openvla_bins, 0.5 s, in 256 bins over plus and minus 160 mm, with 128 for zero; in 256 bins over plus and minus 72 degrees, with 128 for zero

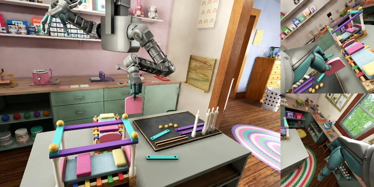R -446 -329 803, -6 94 34, -56 24 -79, 96, tips 15 -12 123, 21 106 124, 4 106 125, -13 107 122. L -36 21 817, -2 98 21, -33 -20 92, 0, tips 16 -36 124, 16 -57 125, 7 -45 63, -11 -43 55. Base. Camera 507, 6 -94 -34

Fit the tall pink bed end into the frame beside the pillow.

128 128 128 128 128 128 255 128 128 128 128 128 128 128 128 128 128 128 128 41 112 147 122 131 127 0 128 128 128 128 128 128 128 128 128 128 128 128 128 128 128
